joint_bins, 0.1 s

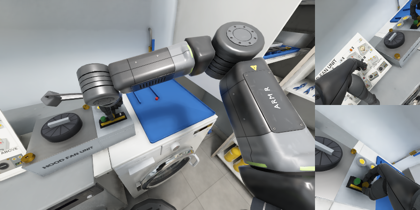R joints 126 14 -102 108 77 -78 96, 467 35 125, 0 0 -100, 100 2 0, 11, tips 15 33 125, 24 59 126, 6 59 125, -10 40 64, -21 39 58. L joints 125 100 -76 124 97 -92 20, 331 422 204, 0 0 -100, -100 9 0, 96, tips 15 12 123, 21 -106 124, 4 -106 125, -13 -107 122, -28 -104 102. Torso joints 204. Base. Head -20 35. Camera 141 -27 446, 69 -28 -67, -34 -94 5

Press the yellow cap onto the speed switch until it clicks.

128 128 128 128 128 128 128 0 128 128 128 128 127 128 128 128 128 128 128 127 128 128 127 128 128 128 128 128 128 128 255 128 128 128 128 128 128 128 128 128 128 128 128 128 128 128 128 128 128 128 128 128
